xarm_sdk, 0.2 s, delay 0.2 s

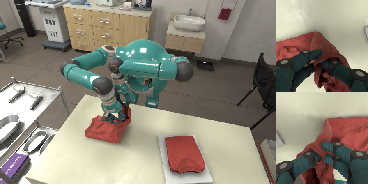R 536 -26 920, -12 17 -98, -1 -98 -17, 0, tips 0 -6 143, 12 6 144, -12 6 145. L 432 -25 921, 10 18 -98, 28 94 20, 0, tips 0 5 141, 12 -7 144, -12 -7 145. Base. Camera 1024 155 1545, -75 -14 -64, -22 97 5
right.set_servo_cartesian([535.6, -26.0, 919.9, -169.9, 7.0, 0.8])
right.set_gripper_position(0)
right.move_thumb(0.0, -6.3, 142.8)
right.move_index(11.5, 6.4, 144.1)
right.move_middle(-11.5, 5.8, 144.5)
left.set_servo_cartesian([432.2, -25.4, 920.8, 168.4, 2.4, 162.7])
left.set_gripper_position(0)
left.move_thumb(0.0, 4.7, 141.5)
left.move_index(11.5, -7.2, 144.5)
left.move_middle(-11.5, -7.2, 144.7)
base.move(0.0, 0.0, 0.0)

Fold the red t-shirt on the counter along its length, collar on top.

right.set_servo_cartesian([535.1, -65.8, 917.7, -166.5, 7.6, 0.9])
right.move_thumb(0.0, 15.5, 129.6)
right.move_index(11.5, -9.7, 136.0)
right.move_middle(-11.5, -11.0, 136.2)
left.set_servo_cartesian([431.3, -65.5, 918.3, 165.3, 1.9, 162.5])
left.move_thumb(0.0, -14.2, 130.1)
left.move_index(11.5, 9.6, 136.2)
left.move_middle(-11.5, 9.7, 136.2)
